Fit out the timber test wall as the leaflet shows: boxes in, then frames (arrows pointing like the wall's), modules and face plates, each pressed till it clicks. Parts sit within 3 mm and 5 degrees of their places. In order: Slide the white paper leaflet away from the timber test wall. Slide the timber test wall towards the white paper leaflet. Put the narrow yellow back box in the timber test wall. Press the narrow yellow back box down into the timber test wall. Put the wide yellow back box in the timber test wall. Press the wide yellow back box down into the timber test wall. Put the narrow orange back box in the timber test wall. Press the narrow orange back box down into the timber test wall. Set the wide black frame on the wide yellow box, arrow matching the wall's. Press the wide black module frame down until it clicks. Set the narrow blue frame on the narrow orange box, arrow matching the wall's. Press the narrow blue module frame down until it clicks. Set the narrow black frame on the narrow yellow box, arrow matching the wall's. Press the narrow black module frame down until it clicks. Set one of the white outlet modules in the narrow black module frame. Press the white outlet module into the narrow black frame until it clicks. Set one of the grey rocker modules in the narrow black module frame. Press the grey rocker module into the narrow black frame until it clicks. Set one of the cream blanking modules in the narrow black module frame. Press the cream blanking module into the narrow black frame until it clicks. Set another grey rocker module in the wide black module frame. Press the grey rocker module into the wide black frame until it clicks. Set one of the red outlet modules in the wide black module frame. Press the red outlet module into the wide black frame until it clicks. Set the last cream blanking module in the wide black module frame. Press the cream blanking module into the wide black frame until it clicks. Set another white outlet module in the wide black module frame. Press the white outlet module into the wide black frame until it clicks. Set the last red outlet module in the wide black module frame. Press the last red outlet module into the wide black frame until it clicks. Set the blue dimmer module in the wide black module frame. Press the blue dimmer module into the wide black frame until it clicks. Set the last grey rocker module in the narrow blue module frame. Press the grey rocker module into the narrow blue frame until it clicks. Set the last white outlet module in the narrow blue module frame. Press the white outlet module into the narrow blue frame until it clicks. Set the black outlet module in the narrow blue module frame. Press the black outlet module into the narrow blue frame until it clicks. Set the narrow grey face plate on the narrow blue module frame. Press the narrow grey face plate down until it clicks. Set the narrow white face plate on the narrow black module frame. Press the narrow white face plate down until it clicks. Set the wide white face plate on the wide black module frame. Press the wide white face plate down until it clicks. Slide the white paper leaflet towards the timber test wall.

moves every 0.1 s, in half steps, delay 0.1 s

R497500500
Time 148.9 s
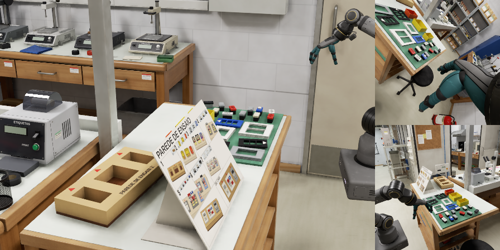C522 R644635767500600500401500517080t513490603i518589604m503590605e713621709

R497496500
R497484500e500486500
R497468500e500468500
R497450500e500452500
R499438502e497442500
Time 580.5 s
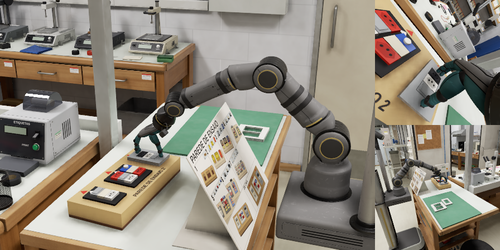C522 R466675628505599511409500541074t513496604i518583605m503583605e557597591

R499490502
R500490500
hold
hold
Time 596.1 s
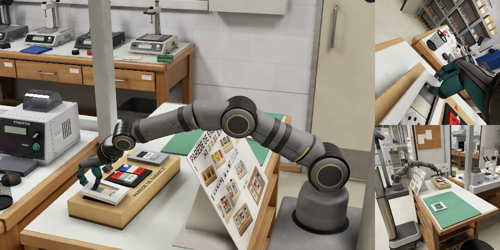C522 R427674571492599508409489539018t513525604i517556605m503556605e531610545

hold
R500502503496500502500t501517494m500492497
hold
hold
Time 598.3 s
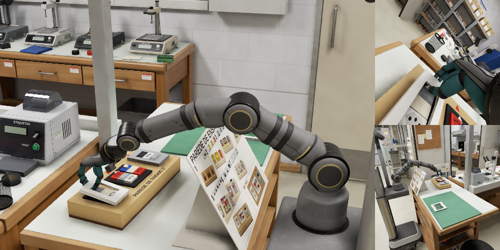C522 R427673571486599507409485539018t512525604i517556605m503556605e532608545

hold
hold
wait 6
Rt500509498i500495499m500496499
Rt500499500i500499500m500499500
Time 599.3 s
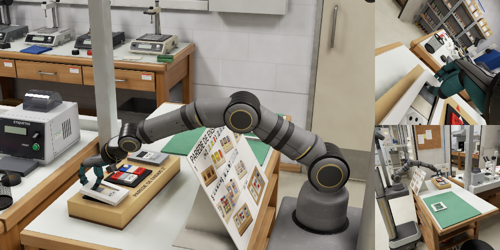C522 R427673571485599507409483539020t512524604i517556605m503556605e533608545

Ri500501500m500501500
Rt500499500i500502500m500502500
R500500500t500498500i500502500m500502500
Rt500497500i500503500m500503500
R500494500t500496500
R502492501
R504490501t500490501i500506500m500507500
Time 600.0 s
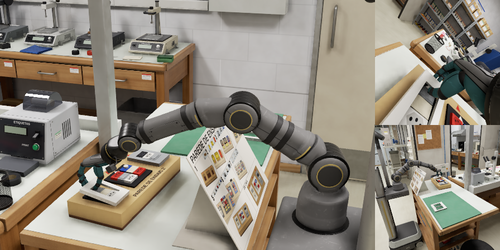C522 R427673571485599507409483539025t512521604i517560605m503560605e533608545

R507492501500500497500t500487501i500512500m500512500
R510494498498500496500t500483501i500516500m500516500
R514496496497500495500t501483500i500517500m500517500
R515498494497500495500
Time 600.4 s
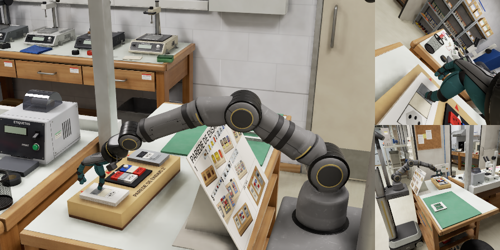C522 R428672570486599507409485539056t512505605i518574606m503574606e533606545

R518498494496500492500
R518500494496500492500
R519498495496500492500t500499500
R519500495496500492500
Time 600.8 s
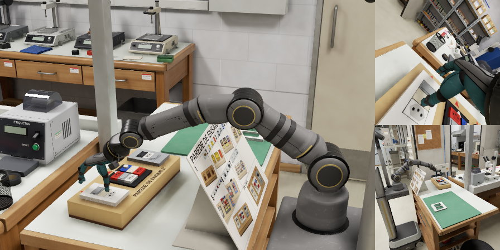C522 R431672569490599505409489539073t513496605i518582606m503583606e535605545

R519498495496502492500
R518500494496502492500
R518498494496502492500
R518498494496500492500
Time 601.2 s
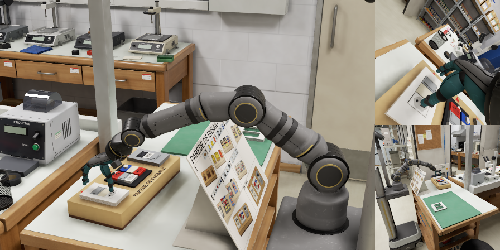C522 R434672568495600503409494540073t513496605i518582606m503583606e536603545

R517498495496500492500
R515500497496500492500
R513500497
hold
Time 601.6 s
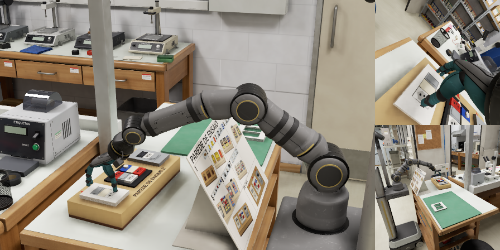C522 R437672567498600501409498540073t513496605i518582606m503583606e536602545

hold
hold
hold
R502508501498500499500
R503518503
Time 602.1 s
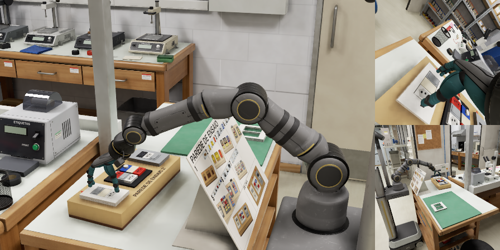C522 R438672567500600501409500540073t513496605i518582606m503583606e537602545

R503528503
R502530501
R502528501
R502530501m501500500
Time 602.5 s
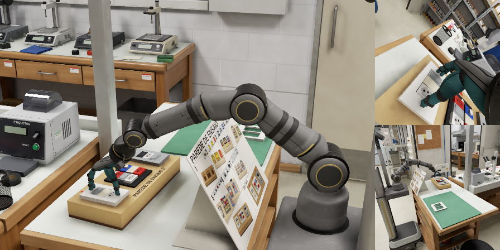C522 R438675567499600500409499540074t513496605i518582606m503583605e536603545

R502532501
R502534501
hold
hold
hold
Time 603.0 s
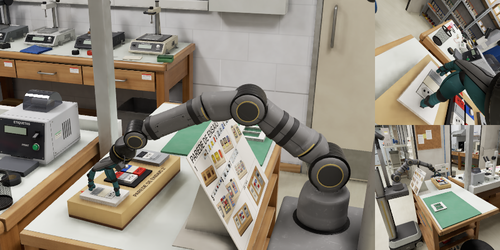C522 R438675567499600500409499540074t513495604i518582606m503582604e536603545

R503522500t500499500i500504499m501504501
R503508500t500504500i500499499m500496501
R503490500t500509500i500492500m500490501
R502470501t500512500i500487500m500486501
R502458501t500513500i500487500
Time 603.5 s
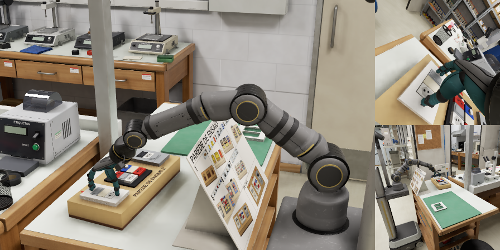C522 R438674567500600500409500540060t513502604i518576605m503575605e536603545

R502454501t500512500i500488500m500489500
R500468500t500509500i500494500m500497500
Rt501527494i500484497m500491498
Rt500502500i500498500m500497500
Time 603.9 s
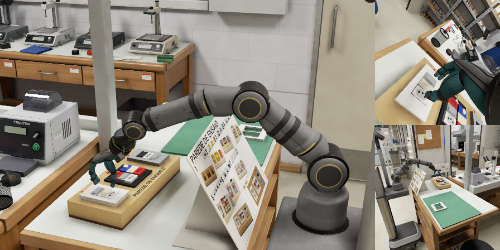C522 R438669567500600500409500540039t513514604i518565605m503566605e538601546

Rt500508498i500493499m500495499
R502500501t499490502i500505501m500501501
Ri500504501
B500496500
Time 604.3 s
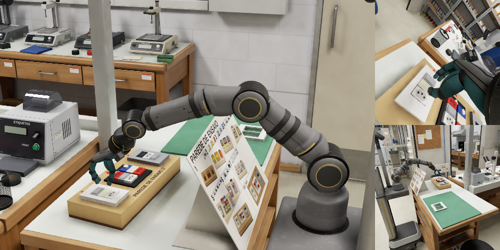C522 R438668567500600500409500540031t513518604i518561605m503563605e538601546

B500485501
B501468502
B501453503
B501444503
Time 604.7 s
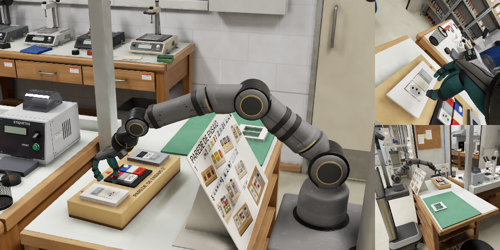C522 R441668576500600500408500540035t512516604i518563606m503563605e541601556

B501442503
B501447502
B501458502
B501474501
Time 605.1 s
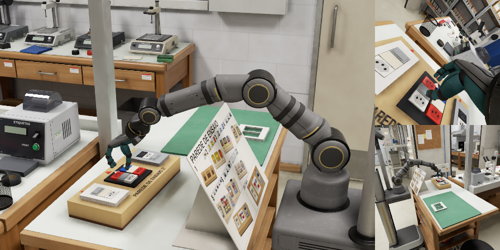C522 R448668595500600500408500539035t512515604i518563606m503563605e547601575

hold
hold
hold
hold
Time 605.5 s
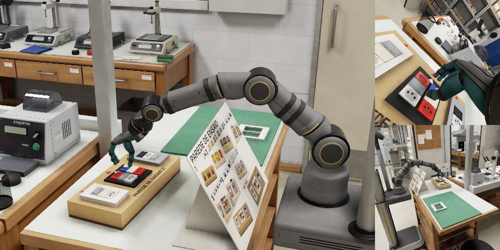C522 R448668597500600500408500539035t512515604i518563606m503563605e548601577

hold
R514500517
R532500537
R559500567
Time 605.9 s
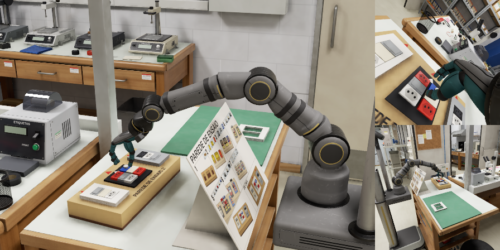C522 R449668598500600500408500539035t512515604i518563606m503563605e548601577

R582500593
R599502609500498500500
R607502621
R612504625
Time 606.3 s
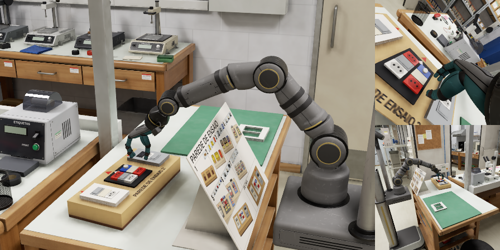C522 R464669614500600500408500539035t512515604i518563606m503563605e559592585

R614506626
R614510626498498499500
R612512625
R612516625500496500500
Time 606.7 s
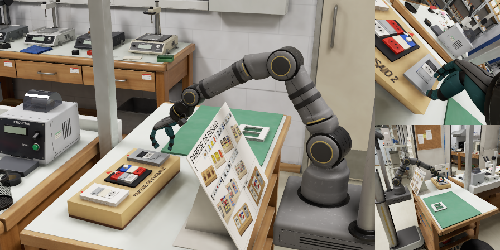C522 R480670632500600500408500538035t512515604i518563606m503563605e567589592

R612518625
R614520626
R614520626500498497500
R614520626
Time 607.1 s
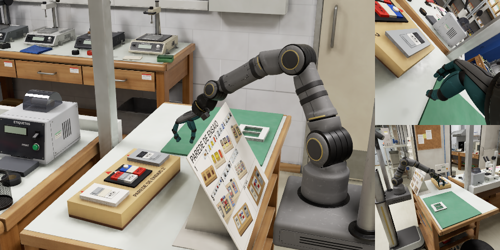C522 R498673652500600500407500537035t512515604i518563606m503563605e578589602

R612522625498498499500
R612522625500498500500
R612522625
R612520625500498500500
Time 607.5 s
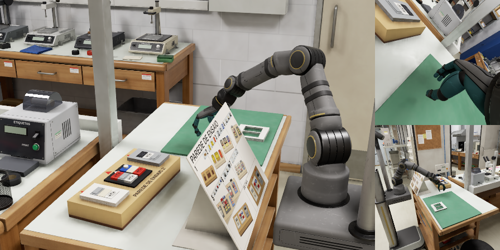C522 R517676672500600499406500535035t512515604i518563606m503563605e587593612

R612520625500498500500
R610520624
R609520620
R596520607
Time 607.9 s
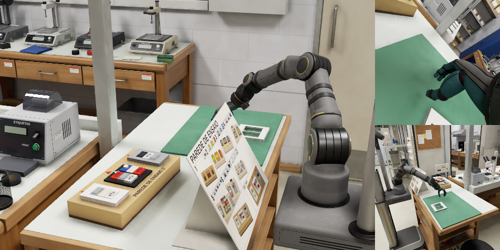C522 R535679692500600499406500534035t512515604i518563606m503563605e595602621

R580518589501498498500
R558514565
R540510543
R523508526
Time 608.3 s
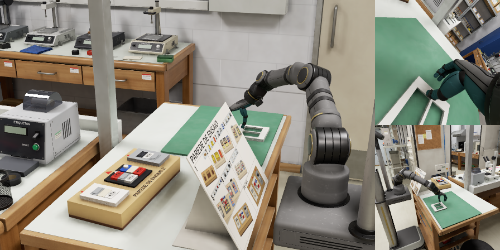C522 R548682706500600499406500533035t512515604i518563606m503563605e598612629

R513506516
hold
hold
hold
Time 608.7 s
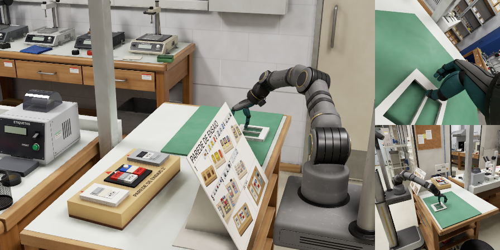C522 R550683709500600500406501533035t512515604i518563606m503563605e598616631

hold
hold
hold
R498498499
R497498497
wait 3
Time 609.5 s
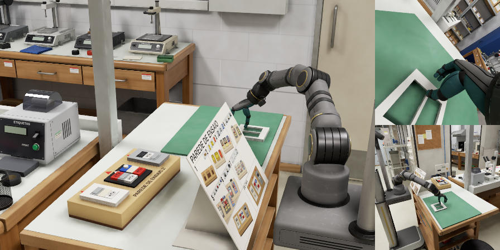C522 R550683708500600500406501533035t512515604i518563606m503563605e598616630

R498508499
R498516499500500503500
R498526499
R498530499
R498528499
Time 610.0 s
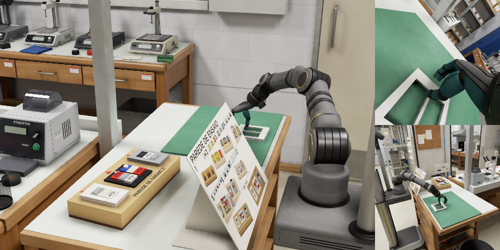C522 R550686708499600500406499533035t512515604i518563606m503563605e599617631

R498522499t500504500i500496500m500497500
R500514500t500506500i500494500m500495500
R499508502i500494500m500495500
R499504502t500505500i500494500m500495500
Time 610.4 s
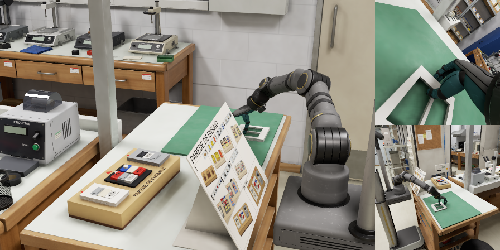C522 R550690708499600500406499533026t512520604i518558606m503559605e599618632

Rt500504500i500495500m500495500
Rt500501500i500498500m500499500
Rt501507498i500494498m500499499
Rt501514496i500490497m500497499
Rt502519494i500488496m500495498
R498500499
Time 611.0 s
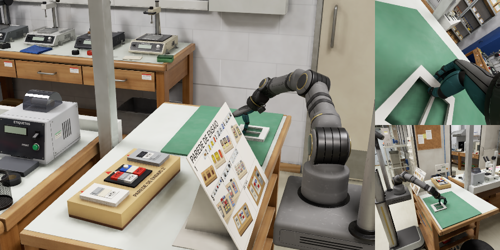C522 R550690708499600500406499533020t513522604i518554605m503556605e599619632

Rt502518494i499487496m500494498
R498494499
R498486499
R498478499
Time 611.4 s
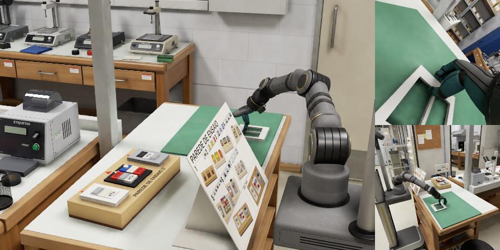C522 R550690708499600500406499533018t513523604i518554605m503555605e599618632

R500474500
R500480500
hold
hold
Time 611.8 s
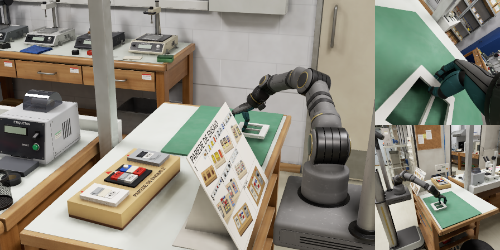C522 R550686708499600500406499533018t513523604i518554605m503555605e599617631

R498498499
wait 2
R484490485
R467480468
R437472438
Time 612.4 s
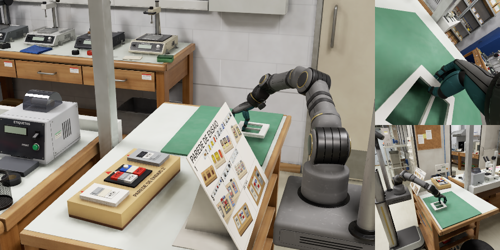C522 R549685707499600500406499533018t513523604i518554605m503555605e599615630

R413472413499502502500
R394472393
R384472382499502504500
R381472377499502504500
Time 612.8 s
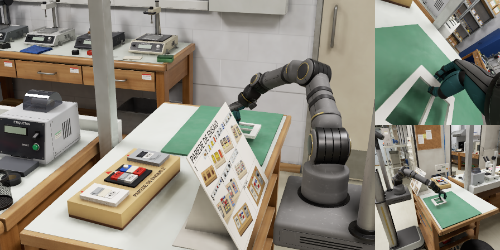C522 R535681694498600500406499534018t513523604i518554605m503555605e595603623

R381472377499502504500
R380472376499502504500
R378472377499504504500
R380472376498504506500
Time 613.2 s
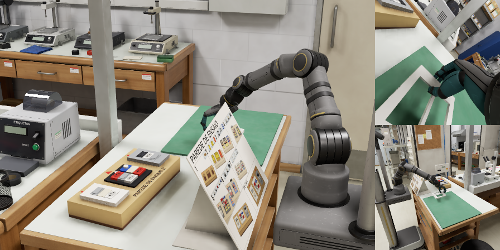C522 R516677675496600500407496536018t513523604i518554605m503555605e588595614

R381472377
R380472378498502506500
R380472378498502506500
R378474377498504506500
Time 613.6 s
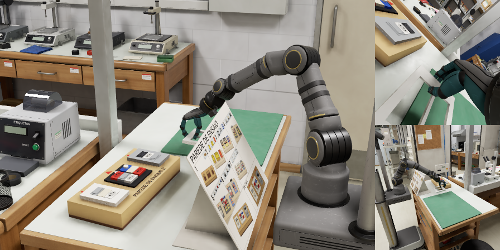C522 R496672655493600499407494537018t513523604i518554605m503555605e578591605

R380476376498504506500
R378476377501504506500
R378478377501504506500
R378480377501502506500
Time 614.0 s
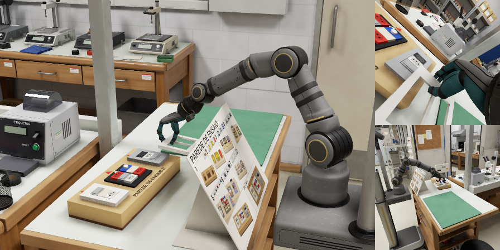C522 R479669638490600498408492539018t513523604i518554605m503555605e570590597

R380480376501502506500
R380484376499502504500
R381488377499502504500
R392496389499502504500
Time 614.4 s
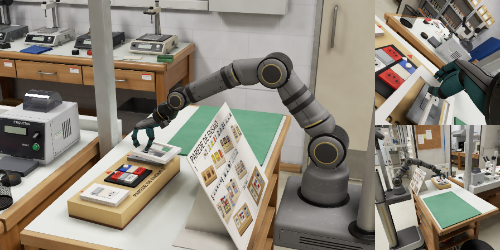C522 R456666616488599498409489541018t513523604i518554605m503555605e555595583

R411504407
R439514435
R464522462
R484524485
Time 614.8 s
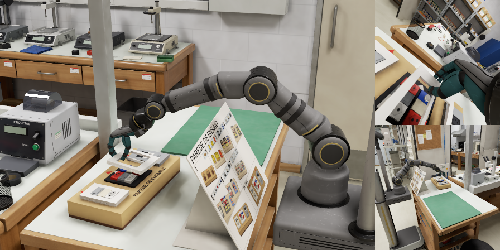C522 R443666602487599498410489542018t513523604i518554605m503555605e548601577

R494520495
hold
hold
hold
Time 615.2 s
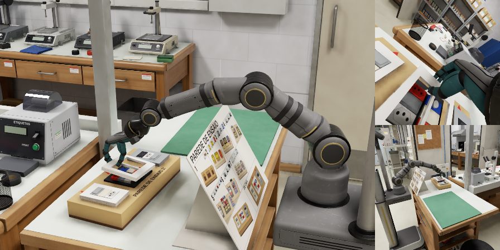C522 R441670600486599498410488541018t513523604i518554605m503555605e545604575

R502500501
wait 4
R503498503
hold
hold
R502500504
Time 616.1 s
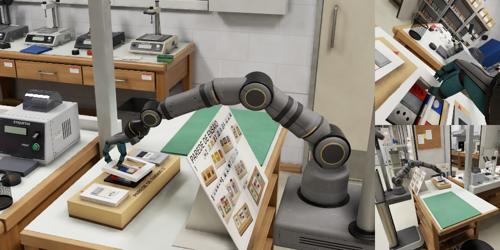C522 R441670600486599498410488541018t513523604i518554605m503555605e546604576

hold
hold
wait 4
Rt501517495
hold
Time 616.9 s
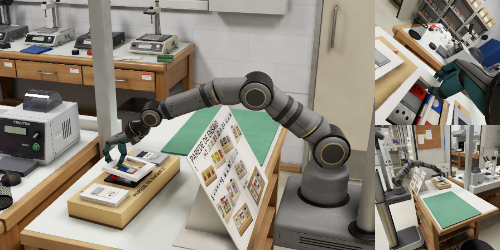C522 R441670600486599498410488541018t513523604i518554605m503555605e545604576

R500500500502502501500
R500502500500502503500
R500506500
R500508500500500503500
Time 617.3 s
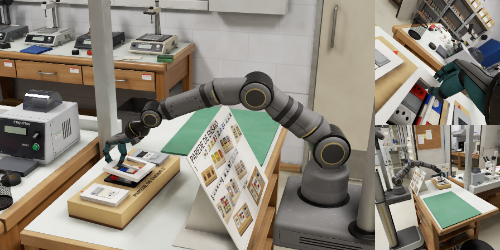C522 R441670600486599499410487542018t512523604i518554605m503555605e545604575

R500510500
R500510500
R500508500
R497504500
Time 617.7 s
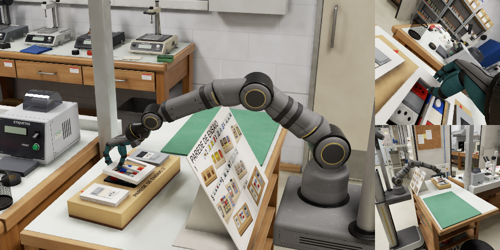C522 R441672600484599499410486542018t512523604i518553605m503555605e545604575

R496502499
R496500499503500500500
R497500497504500498500t503519494
R498502499508500496500
